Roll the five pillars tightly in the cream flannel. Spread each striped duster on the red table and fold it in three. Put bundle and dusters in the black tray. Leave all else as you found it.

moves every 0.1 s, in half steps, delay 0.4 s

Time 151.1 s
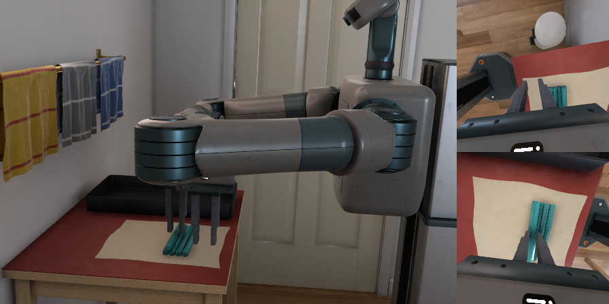C513 R471626564500600500599500489018e492561646 L491618527500600500401500511029e479543444

hold
hold
hold
hold
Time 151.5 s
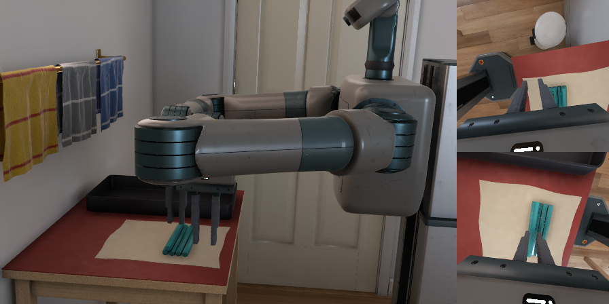C513 R471620564500600500599500488018e492558646 L491618527500600500401500511029e479543444

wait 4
R511498506e502494507 L504500505
R520498513500500500503 L504504511
R533500523 L505508519
R542502530 L508510526
R548502532 L508512529
R550502536500500500504 L510512530
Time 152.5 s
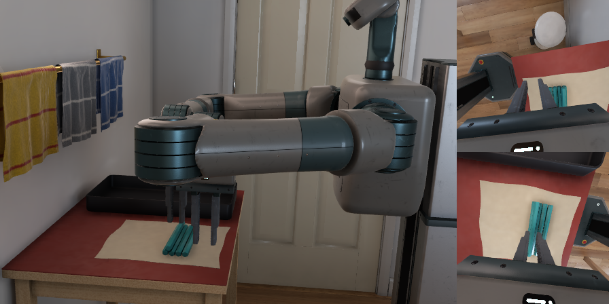C513 R471620564500600500599500489018e492558646 L491618528500600500401500511029e479543444

R551502535 L510514530
R551502535 L510514530
R551502535 L508516526
R550504534500500500504 L508516526
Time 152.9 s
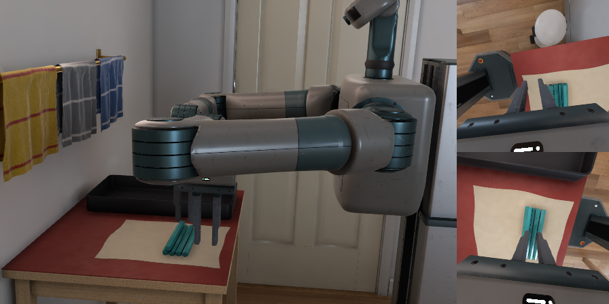C513 R478620569500600500599500489025e495558653 L492620532500600500401500511029e477545450

R548506532 L507518523
R545512527 L506518522
R543518520 L507520521
R537528514 L505522519
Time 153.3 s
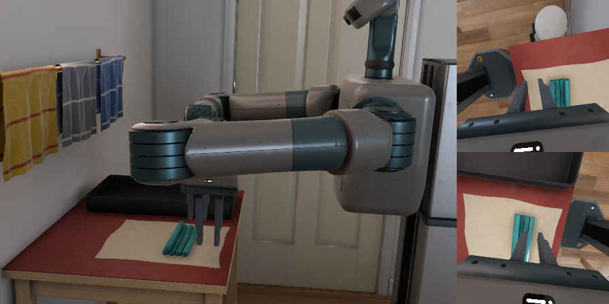C513 R485621574500600500599500489025e497558658 L493623536500600500401500511029e476547454

R532536504 L505524516
R528542499 L505526514
R521538496 L503522510
R516532495 L502518507
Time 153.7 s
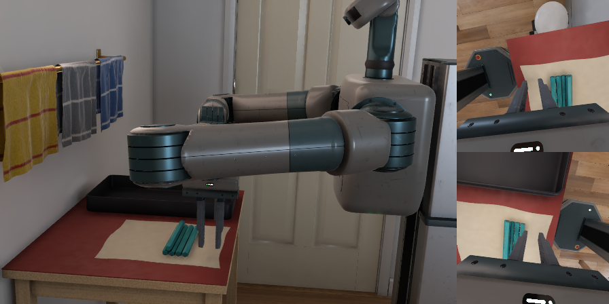C513 R493623579499600500599501488029e501561664 L494626540500600500401500511029e474550459

R511518496 L502510504
hold
hold
hold
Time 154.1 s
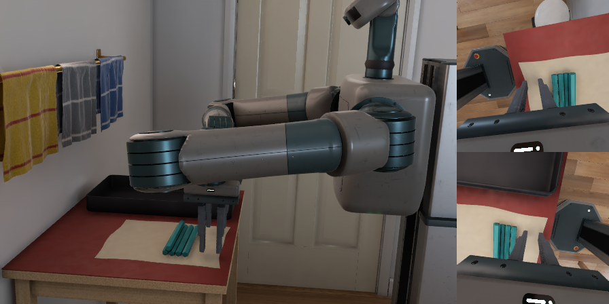C513 R498630579500600500599500488029e502566663 L494631542500600500401500511029e474553461

hold
hold
hold
R500500500
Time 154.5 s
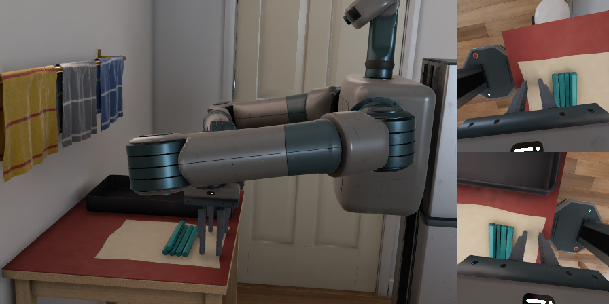C513 R498632579500600500599500488029e502567663 L494632543500600500401500511029e474554461

hold
hold
R501498498
hold
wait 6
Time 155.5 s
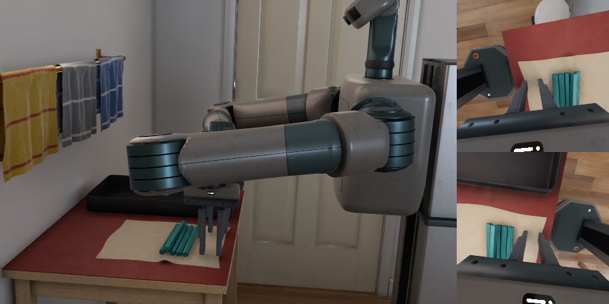C513 R498632579500600500599500488029e502567663 L494632543500600500401500511029e474554461

R503502500 L503500500
R504504498 L504504501
R506506499 L504506501
R504506498 L506506499
R504504498
L503502500
